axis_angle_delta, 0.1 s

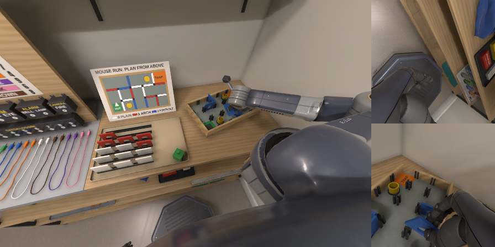R 426 -461 990, 37 2 -93, 5 -100 0, 3, tips 15 35 124, 24 54 126, 6 54 125, -9 40 64, -21 39 57. L 98 250 686, 6 -99 -14, -40 -15 90, 96, tips 15 12 123, 21 -106 124, 4 -106 125, -13 -107 122, -28 -104 102. Base. Head -25 52. Camera 98 -32 1468, 55 -26 -79, -42 -91 0

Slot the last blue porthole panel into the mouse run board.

right position: 0.3 0.0 -0.3; rotation: -0.08 1.00 -0.01 8.2; gripper: 0.0; thumb: 0.1 0.2 -0.1; index: 0.0 -0.2 -0.1; middle: 0.0 -0.2 -0.1; ring: 0.0 0.0 0.0; little: 0.0 0.0 0.0
left position: 0.0 0.0 0.0
base: 0.0 0.0 0.0
